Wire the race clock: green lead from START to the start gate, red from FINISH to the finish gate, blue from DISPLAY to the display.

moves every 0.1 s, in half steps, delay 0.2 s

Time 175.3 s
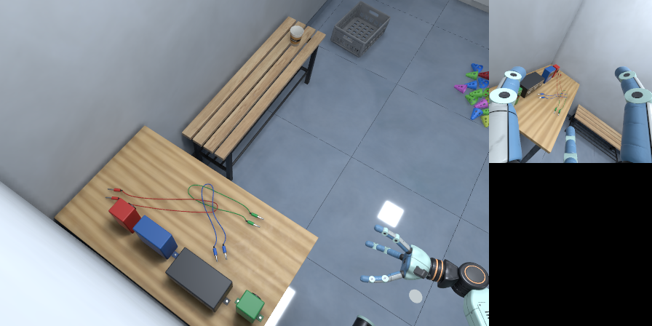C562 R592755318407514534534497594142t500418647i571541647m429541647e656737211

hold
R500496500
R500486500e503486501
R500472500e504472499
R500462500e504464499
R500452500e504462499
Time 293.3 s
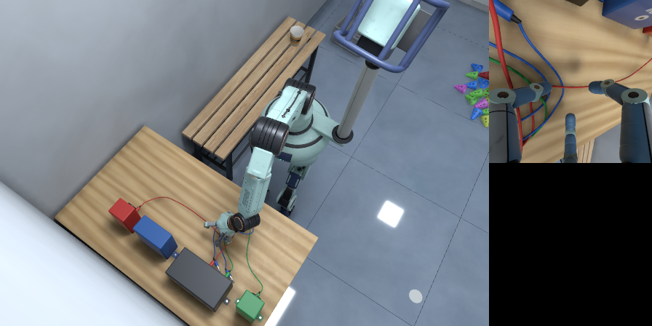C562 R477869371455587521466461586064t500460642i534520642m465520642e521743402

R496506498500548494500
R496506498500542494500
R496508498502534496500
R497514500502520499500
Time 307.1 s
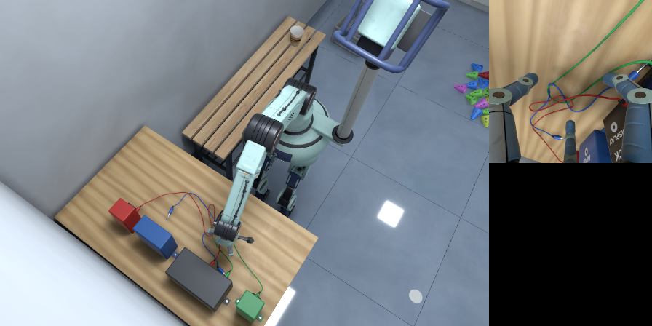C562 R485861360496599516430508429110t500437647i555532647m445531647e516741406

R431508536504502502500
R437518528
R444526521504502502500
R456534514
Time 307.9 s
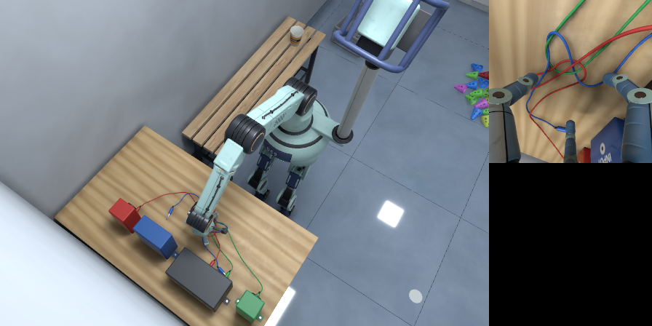C562 R463871370495598520428511431110t500437647i555532647m445531647e503750409

R498518501
R492510507501500502500
R483502514503502500500
R471502525503504500500
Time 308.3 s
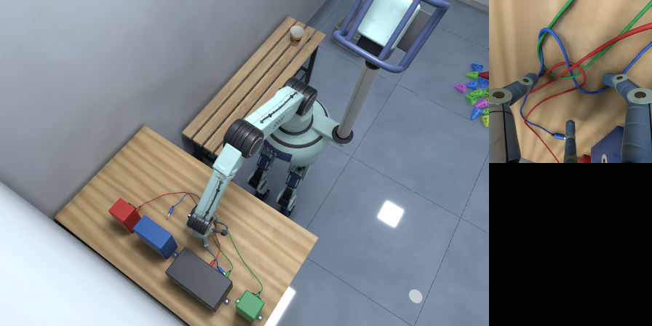C562 R463875370494598520428510431111t500437647i556531646m445531647e502753408

R462502533503506500500
R462502538503508500500i497500501
R463502540501510502500
R464502541501510502500i496500501
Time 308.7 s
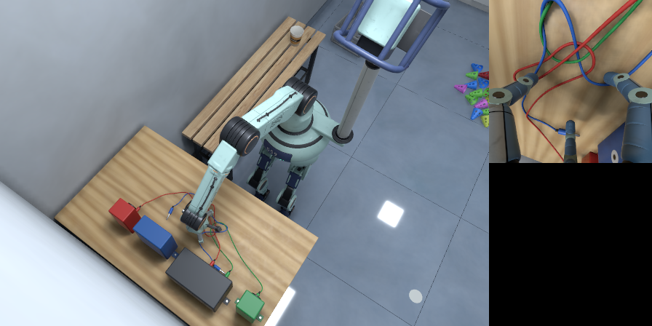C562 R455875377496598521425511434111t500437647i557531646m445531647e498754411

R467502544503508500500
R472502547503508500500
R478502551503510500500i496500501
R486502554503510500500
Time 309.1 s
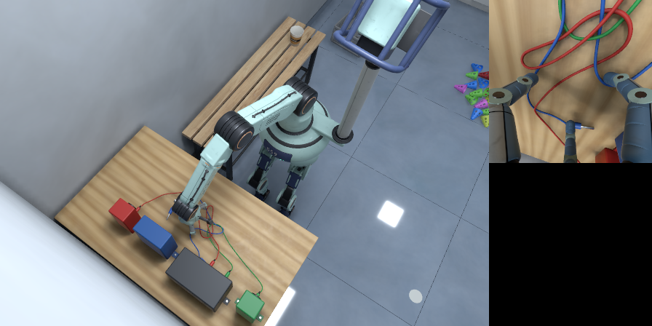C562 R448875386497598521421511439111t500437647i556532647m445531647e493753416

R493502556503508500500i495500501
R503502558503508500500i495499500
R508502559503508500500
R514502556503508500500i496498500
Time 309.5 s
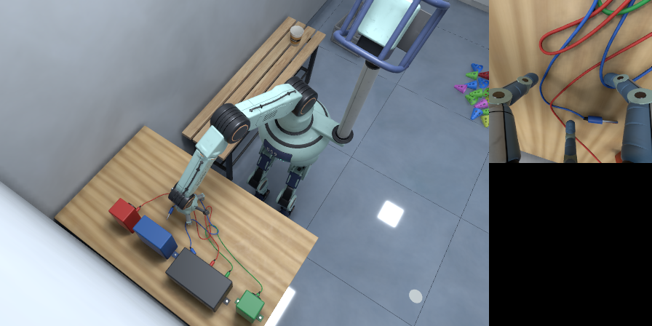C562 R447875397498598522417511445111t500437647i555533647m445531647e491749421

R517502554502510499500
R524502553502510499500i498498501
R527500550503508500500
R532500549503508500500i499498501
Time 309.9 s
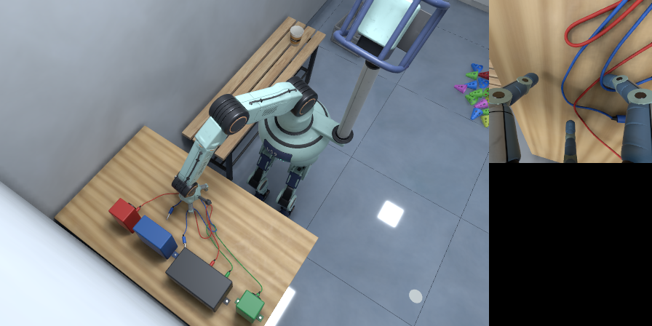C562 R450875409500598522414511450110t500437647i553532646m445531647e490743426

R532502546502508499500
R528502536502508499500
R522500526503508500500t500506500i494496500m504498500
R510494512500506500500t500512500i490493500m510495500
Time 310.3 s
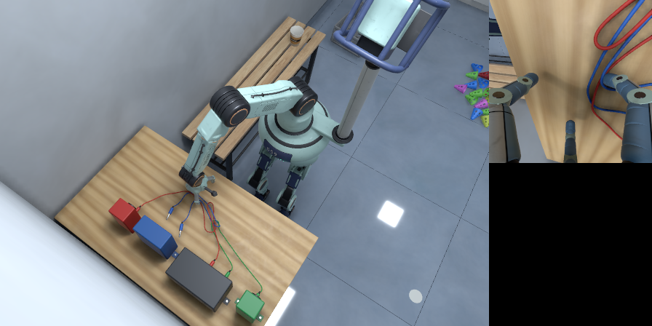C562 R457875419501598522411511455110t500437647i554532647m445531647e491739429

R499484498497502500500m510494500
R493474492490500501500t500507500i490494500m510494500
R493468492486498502500t500504500i489495499m510494499
R494472490492496509500t500503499i489495496m510494495
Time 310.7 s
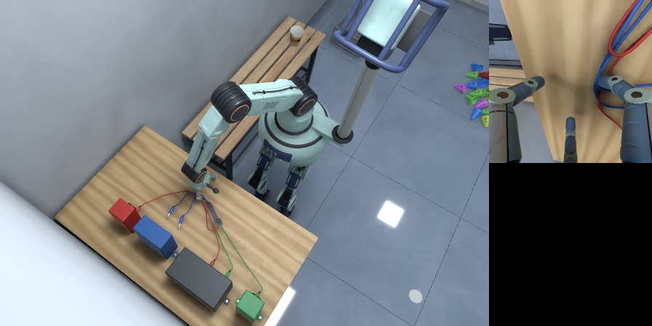C562 R458872419501598518410509457088t500448647i546526647m455526647e492735432

R494478490499492517500t500505500i489495493m510494491
R493482482498486525500t500510495i488494488m512493487
R492482475493484532500t500512491i488494489m510494490
R491484465481486527500t500512489i489494493m510495494
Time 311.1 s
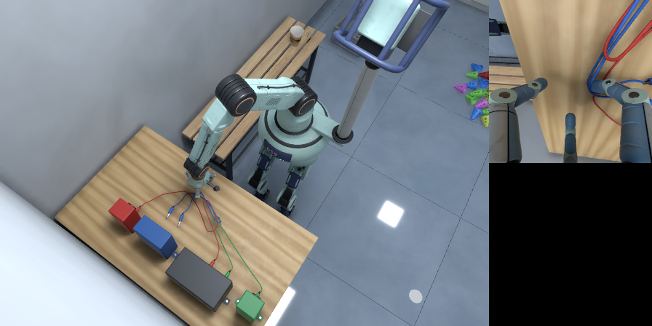C562 R456866416488598513413496451064t500455646i533519640m469518638e497729432

R491486455469488519500t500512490i490495497m508495498
R488492449465492511500t500509494i494497499m505497500
R489498447463494506500t500506497i495497499m504498500
R487504445462496501500t500504499m502499500
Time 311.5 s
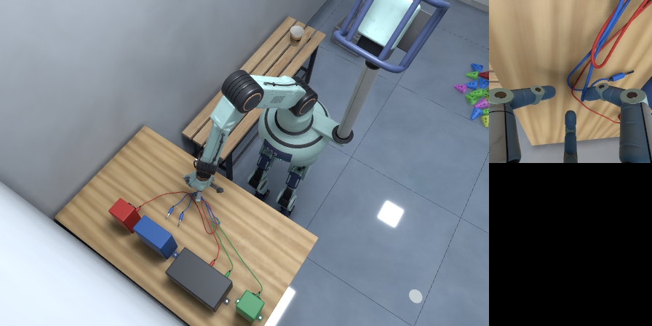C562 R454863406473596492420473447036t500471633i522513633m479512633e501725433

R486508446460496500500t500506500
R483512449461494497500t500500499i494496498m506496498
R482516452462492490500t500503500i499500500m500499500
R482516455467490480500t500502499i497498499m503498499
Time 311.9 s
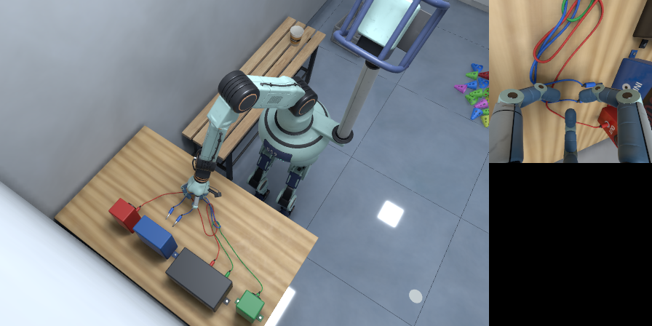C562 R452865394475590465421460454028t500476632i518511632m482511632e496729434

R484518463472488474500t500503501i502502501m497502501
R485518470479486473500i502501501
R486516478489486475500
R489516484496490483500m499501500
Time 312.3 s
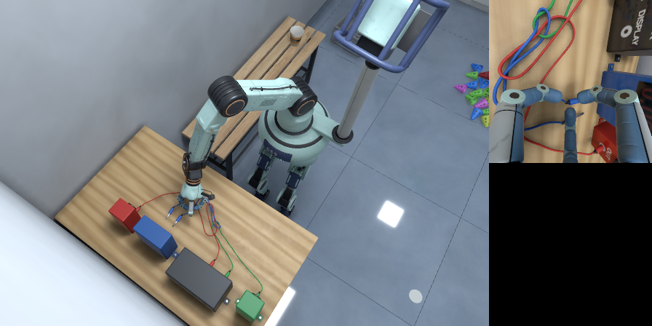C562 R450868384495584446418466454026t500478633i518510632m482510632e487738436

R492516488498494491500
R496510495497496497500
hold
R500500500
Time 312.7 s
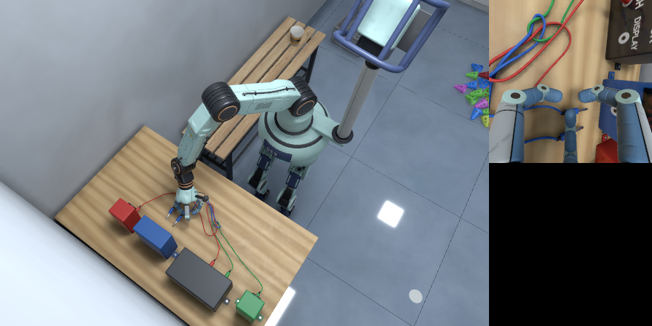C562 R448871382506583444418472450028t500478633i519511633m481511632e483744436

hold
hold
hold
R500498503499510498500
R498494507495520497500
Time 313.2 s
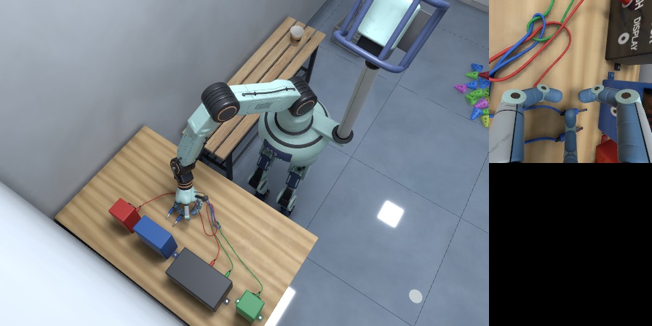C562 R448871382506583444418472450028t500478633i519511633m481511632e483744436

R498492513492532497500
R497492518492542497500
R492494525496550498500
R492498531500554500500
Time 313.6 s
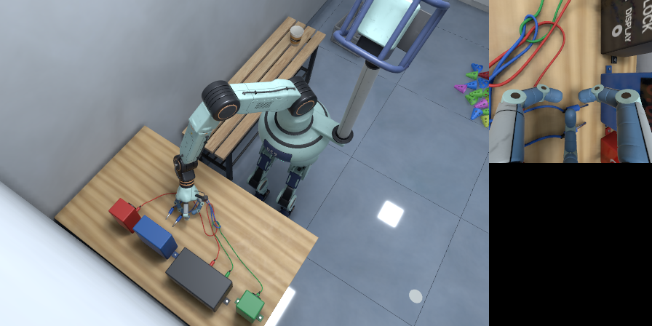C562 R448870384497580440410472467028t500478633i519511633m481511632e484741437

R492502528506550500500
R494506524508544501500
R496508514508534501500
R498510507507522499500
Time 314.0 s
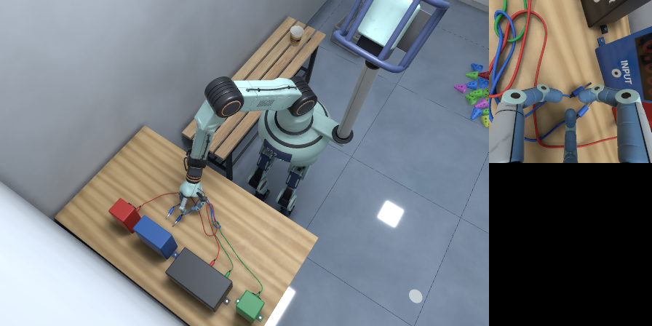C562 R445869390475581446404472503028t500478633i519511633m481511632e488737436

R500506503504510499500
hold
hold
R499500498
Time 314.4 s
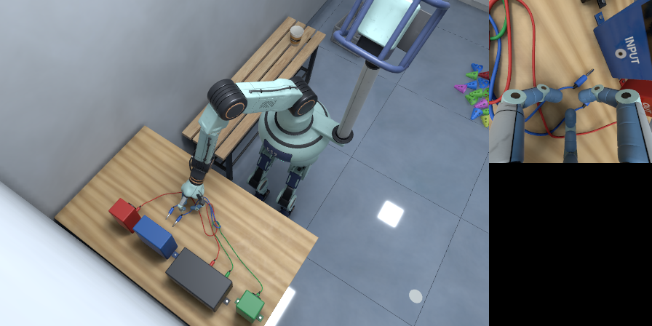C562 R444871391469583454405472515028t500478633i519511633m481511632e489737434

hold
hold
hold
R486508483500508500500
R469516466500516500500
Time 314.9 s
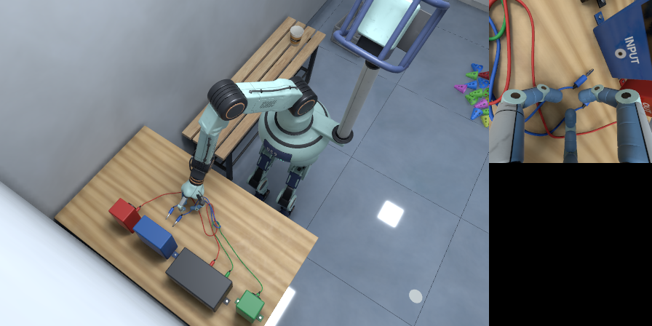C562 R444871391468583454405472515028t500478633i519511633m481511632e489737434

R464520457500520500500
R466520460500518500500
R478522474
R490524485
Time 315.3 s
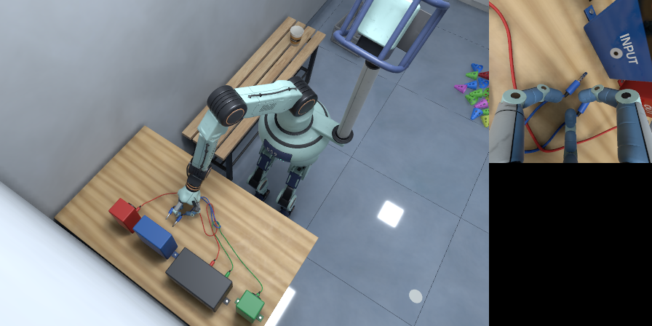C562 R438874384464583458407473526028t500478633i519511633m481511632e488744428

R495520494
R499514498
R498510501501496502500
R498506501501490502500
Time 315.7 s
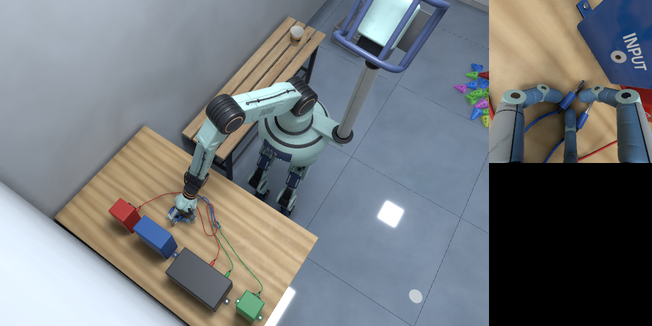C562 R435879381463583459408472528028t500478633i519511633m481511632e487748426

R498506501500492500500
R500508503t500505500i496498500m504498500
R500510503
R498510501t500505500i495497500m504497500
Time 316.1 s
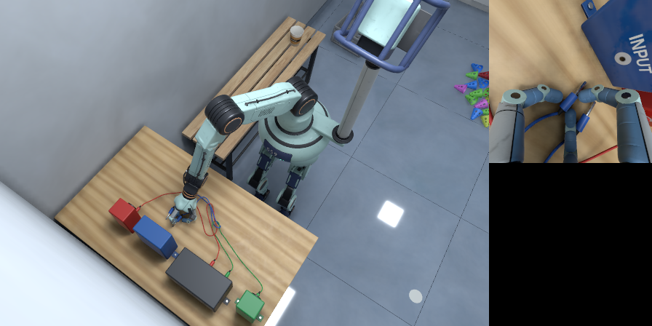C562 R435880381465583457407473524027t500479632i519511633m481511632e486748427

R497512500t500504500i495497500m504497500
Ri496497500
R497512500t500503500i499500500m503497500
R498514501t500500499i497500499m501499499
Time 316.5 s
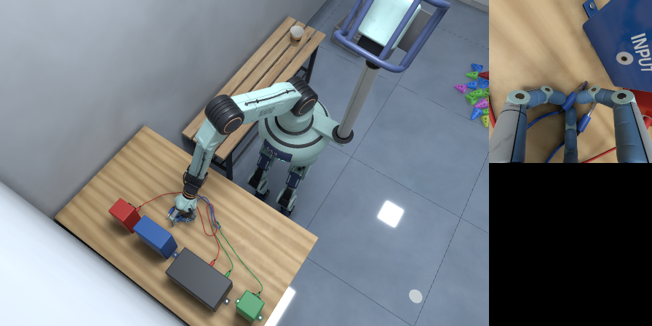C562 R436880381465583457407473524017t500485632i515508633m486509632e486749427

Rt500502498i494498497m503497497
hold
hold
R498510501i496498499
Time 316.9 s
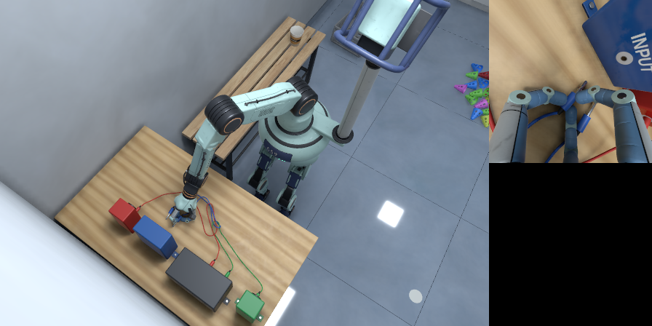C562 R435880381464583457407472524015t500485631i515508632m488508632e486749427

R498500501
R498486501
R500470500i498499501
R500460500t500503498i499499500m503496498
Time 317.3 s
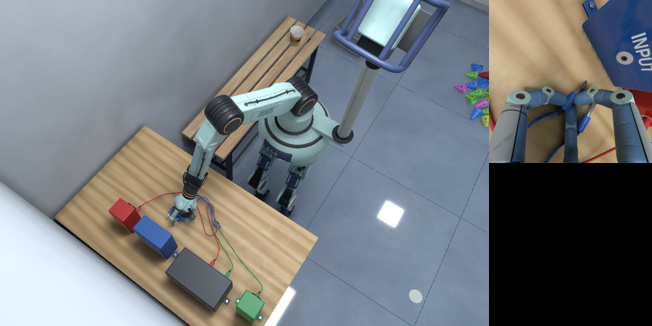C562 R435880381465583457407472524013t500485632i512507630m488508631e486748427

R500458500t500504498i498499500m504496498
R499458498t500505498i498498499m505495497
R500474500
R500492500t500506497i498498499m505494496
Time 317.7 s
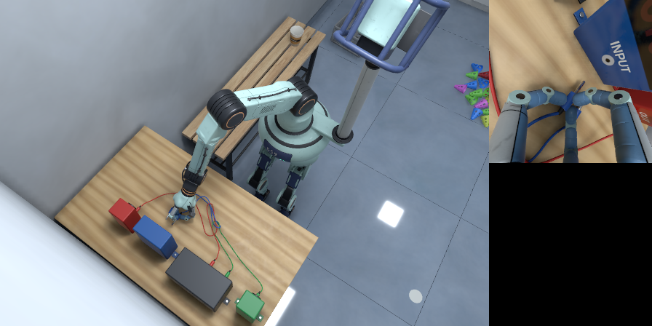C562 R435871381464583457407472523012t500485632i511506631m488508632e490741429

hold
hold
R530484495491504502500i499500500
R561472488484506506500
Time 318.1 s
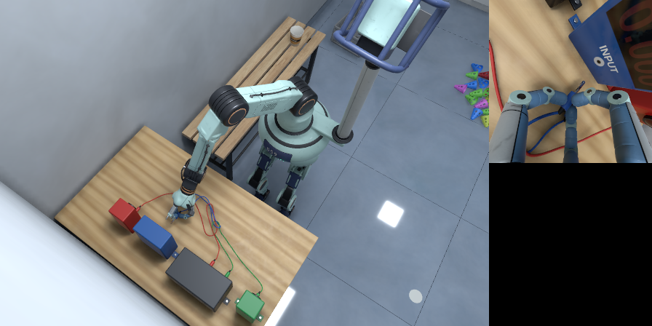C562 R435869381464583457407472523011t500486632i510505630m488508632e490740430

R588476480488504508500i500500501m505493495
R609490470495500507500t500506495i499499500m506492494
R615504459501494507500t500506496i500500501m505492495
R609514452505492509500
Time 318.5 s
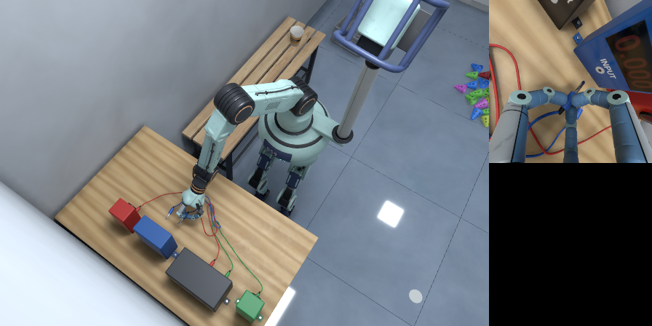C562 R450864378460578452409470529010t500486632i509505630m488508632e499733425

R587524442506494510500i501500501
R563530433508496512500
R527528440503498510500
R501522455500500506500
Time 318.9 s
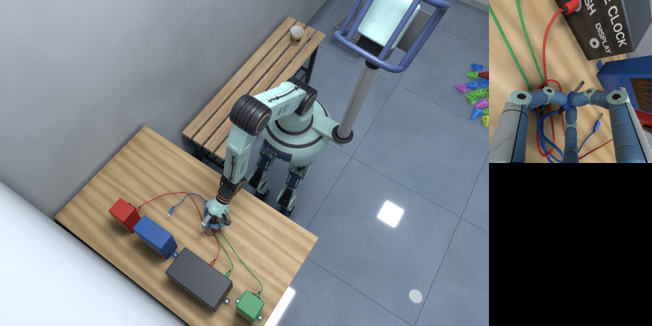C562 R471868366456576453410463523011t500486632i510505631m488508632e511737412

R493512477
R496504493498500501500
hold
hold
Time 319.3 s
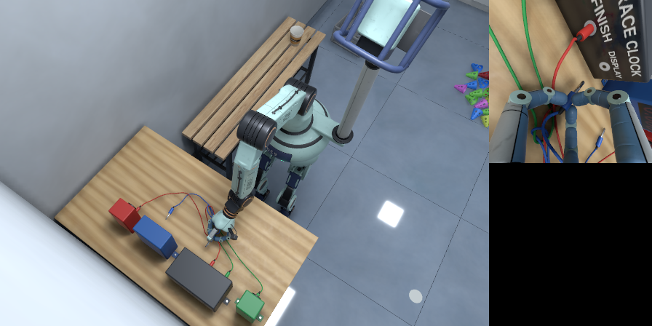C562 R472872358453575453412459523011t500486632i510505631m488508632e512742408

Rt500507495i501501501m505491494
hold
hold
R484496485497500500500
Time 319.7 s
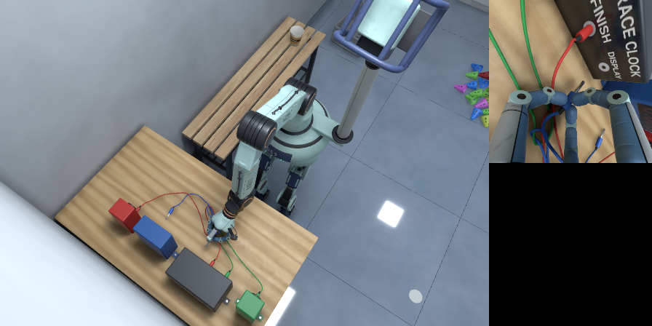C562 R472872358453574453412458523011t500486632i510505631m488508632e512742408

R466492469
R459492464497500500500t500505497i494497496m507495495
R460494466494502500500
R471496472
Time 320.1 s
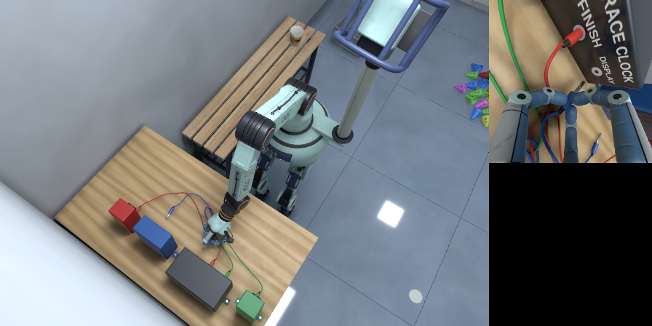C562 R466870353453574452412459524011t500486632i510505631m488508632e510743408

R483498477
R490498482
R492500488
R496500493
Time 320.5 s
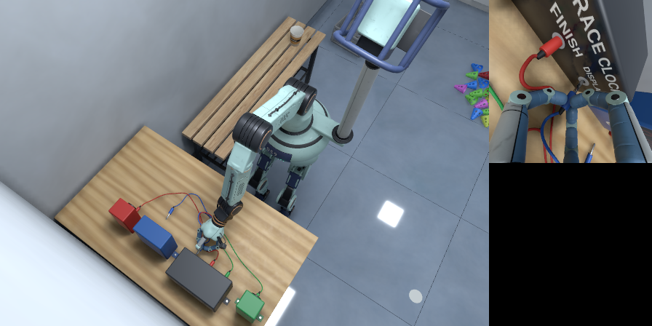C562 R462870347452573451412460525009t500486633i507504628m489509632e509745408

hold
hold
hold
R496500495t500508495i496498498m509493493
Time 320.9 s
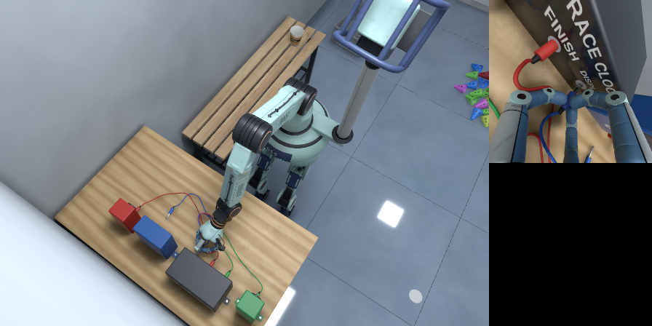C562 R461870347452573451412459525008t500486633i507504628m488509632e509745408

R495500491502498499500m510492493
R492500488t500509494i495497497
R492498488498500501500t500510494i494497497m512491491
R491500489492502507500t500511493i494497497m513490489
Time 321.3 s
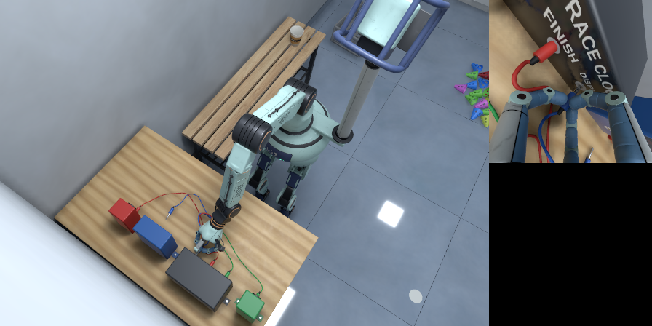C562 R461870345453573451412460524007t500486633i505503627m489509633e509746408

R492500491485502510500t500512492i494497497m514490488
R496500493488500508500m515489488
Rt500513492i495497498
R497498497497500503500
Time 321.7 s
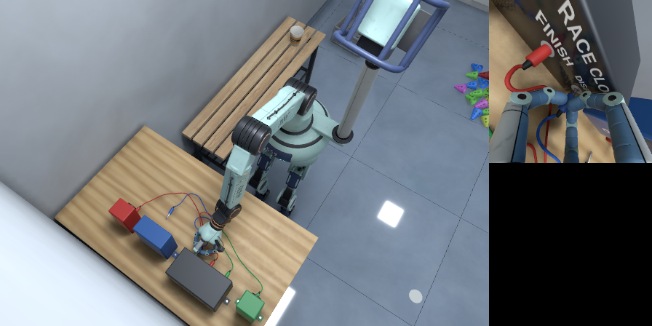C562 R460870344450568446414458527006t500486633i503502626m489509633e508748407

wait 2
R500500500500500500500
hold
Rt500513491i494496498m515488487
hold
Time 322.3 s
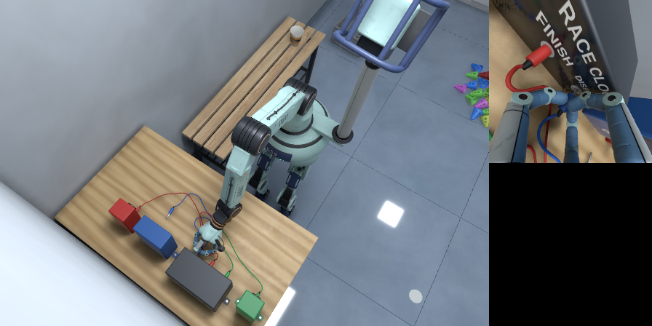C562 R460870344449567446414457528005t500487634i503502626m489509634e508748407

Ri494496497
R499502498495500504500t500511492i497498499m512490489
R499500498488500508500t500504495i504502503m504494494
R501502504481498511500t500498498i511506506m497498498
R506504513478494514500t500496498i512507506m496499498
R511506522475492514500i511506505m495499499
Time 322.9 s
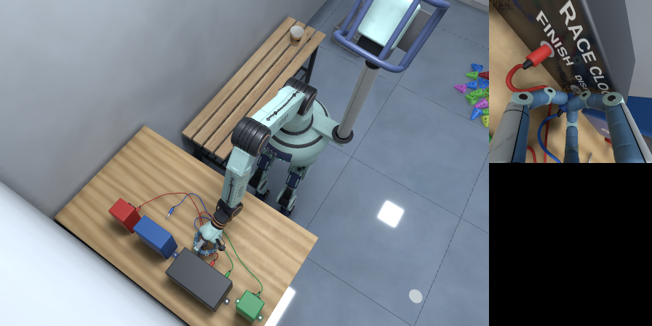C562 R460869344447562442415456530006t500486634i504502627m489509634e507750406

R512506524475490514500i505503502
R513506521475490514500t500499500
R511506519475490514500m500501500
R507504515484494509500t500501500i499500500m501500500
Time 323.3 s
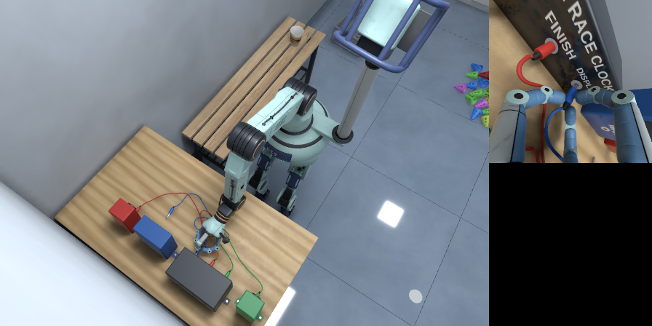C562 R462870348446544428418454533019t500483632i515509633m485508632e503758405

R502502506493498504500t500501500
hold
Rt500504500i497498500m503499500
Rt500505500i496497500m504498500
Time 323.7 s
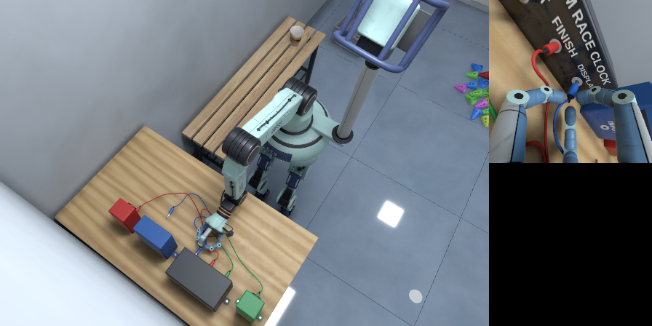C562 R463870350447534422419453535019t500483633i515509633m485508632e501763405

Rt500505499i496497500
Rt500505499i496497500m504497500
Rt500505499i496497500m504497500
Rt500505500i496498500m504498500
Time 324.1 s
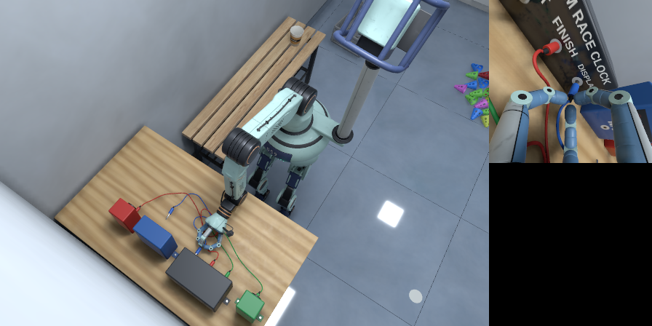C562 R463870350447534422419453535010t500486633i511506633m489507632e501763405

Rt500505500i495498500m504498500
R498500501t500500499i495498500m504498500
Rt500504497i495497497m505497497
Rt500506496i493496495m507496495
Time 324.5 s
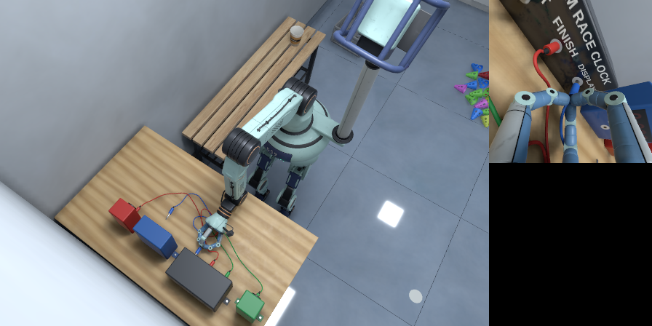C562 R464870350447534422419453535003t500490634i508504634m492505633e501763405

Rt500508496i492497494m508496494
R496500495t500507496i492496494m508496494
R494500490t500507495i491496493m509496493
R490500485t500508495i490496493m510495493
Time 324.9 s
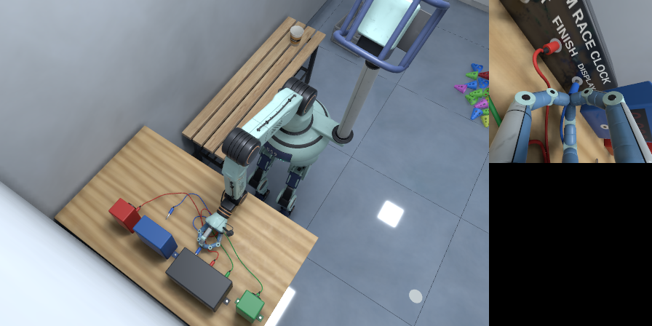C562 R463870350447534422419453535002t500490633i507503633m492504633e500763405

R485500479i490496492m511495492
R481500474t500509494i489495492
R480500470t500506496i492497495m509496495
R480500470t500505498i494498498m507498498
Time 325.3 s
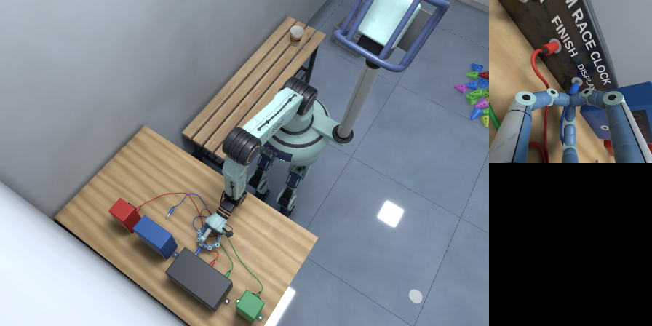C562 R463870349447535423419453535001t500491632i507503632m491503632e501763405

R485500479
R487500482
hold
R490500488
